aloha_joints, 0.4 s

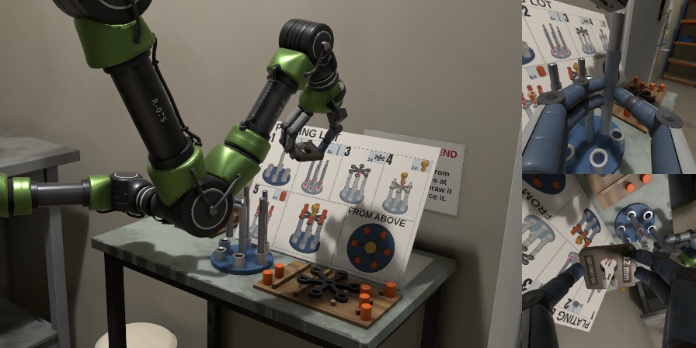R joints 16 17 127 10 -104 -160, 530 -282 1103, 8 30 -95, -92 38 4, 57, tips 0 -38 145, 12 37 146, -12 37 146. L joints -30 -10 97 90 -63 -3, 428 -157 976, 60 -80 -1, -80 -60 -3, 8, tips 0 13 144, 12 -12 146, -12 -12 146. Torso joints 669. Camera -467 -916 1389, 77 58 -28, 61 -80 3
[-0.523, -0.175, 1.696, 1.569, -1.107, -0.058, 0.06, 0.000, 0.013, 0.144, 0.012, -0.012, 0.146, -0.012, -0.012, 0.146, 0.271, 0.301, 2.216, 0.167, -1.813, -2.796, 0.46, 0.000, -0.038, 0.145, 0.012, 0.037, 0.146, -0.012, 0.037, 0.146, 0.669]

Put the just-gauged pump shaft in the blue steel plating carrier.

[-0.600, -0.127, 1.565, 1.651, -1.049, -0.158, 0.00, 0.000, -0.012, 0.132, 0.012, 0.013, 0.133, -0.012, 0.011, 0.133, 0.271, 0.301, 2.219, 0.167, -1.815, -2.795, 0.34, 0.000, -0.006, 0.136, 0.012, 0.010, 0.139, -0.012, 0.010, 0.139, 0.669]
